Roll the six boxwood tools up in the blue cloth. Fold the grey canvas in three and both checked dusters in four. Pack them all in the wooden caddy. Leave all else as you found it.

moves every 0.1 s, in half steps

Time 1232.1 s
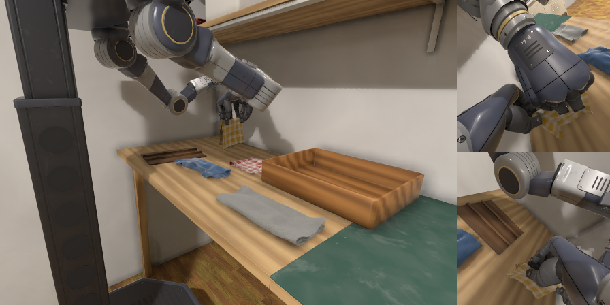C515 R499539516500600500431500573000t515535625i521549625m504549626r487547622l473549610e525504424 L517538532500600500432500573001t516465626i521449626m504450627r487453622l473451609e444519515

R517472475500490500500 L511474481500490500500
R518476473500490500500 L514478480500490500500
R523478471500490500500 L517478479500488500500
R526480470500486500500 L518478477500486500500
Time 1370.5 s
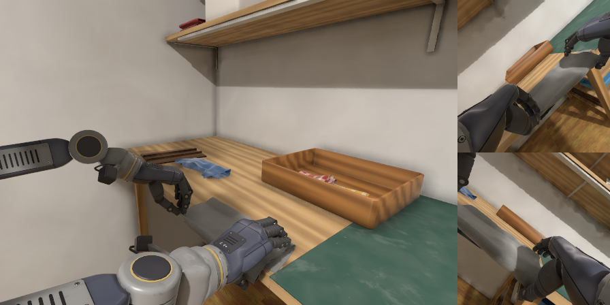C515 R517578347544577547553436555085t515497625i521597625m504597625r487597622l472596606e429544253 L475573382528595511412531464000t516459622i521446624m504446624r487449622l473447609e373542326

R505504507t501506501i500497501m500498500
R505504504t500506500i500495500m500495500r500496500l500495502
R503500504t500508500m500495500r500496500l499498501e497502510
R500494500t500501499m500495500r500496500e485498517
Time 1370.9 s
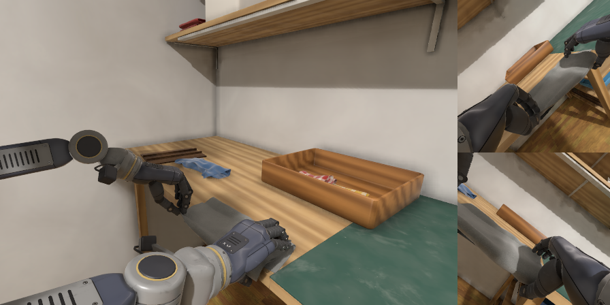C515 R519579348544577547553436555074t515504625i521592626m504593625r487591622l473590609e430545255 L475573382528595511412531464000t516459622i521446624m504446624r487449622l473447609e373542326

R497490496499500502500t500502499i500496499m500495500e475496524
R493486497498498504500t500502500i500496500m500495500e471494528
R494486495496500503500t500505500i500498500m500499500r500497500l500497500
R495486496496500503500i500496500m500497500l500498500
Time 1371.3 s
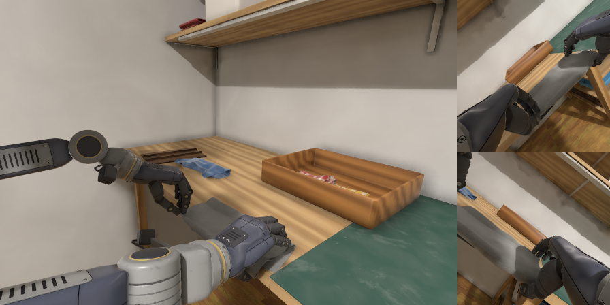C515 R518576348543578545554438556066t515506624i521588625m504588625r487587622l472589609e424544261 L475573382528595511412531464000t516459622i521446624m504446624r487449622l473447609e373542326

R495490496t500510500i500489500m500489500r500490500l500491500
R495490496499500502500t500503500i500497500m500498500r500496500l500497500
R495492496t500502500i500498500m500498500
R495492496499500502500t500503500i500496500m500496500r500497500l500497500
